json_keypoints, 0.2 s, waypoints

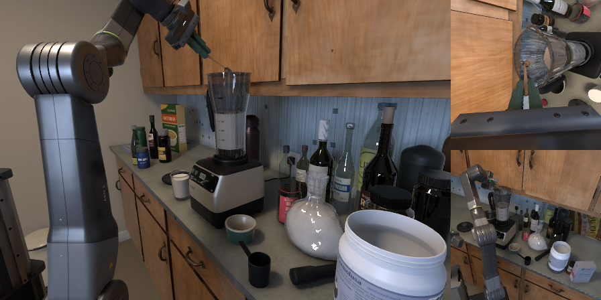R 180 493 561, 53 57 -63, -33 -54 -77, 8. Camera 384 -287 450, -18 95 -25, 98 18 -3
{"arm": {"points": [116.1, 424.0, 636.3, 184.2, 500.5, 572.2, 174.9, 485.1, 550.3]}}

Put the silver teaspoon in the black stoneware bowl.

{"arm": {"points": [107.5, 424.0, 656.2, 174.6, 499.1, 590.2, 170.4, 486.9, 574.9]}}
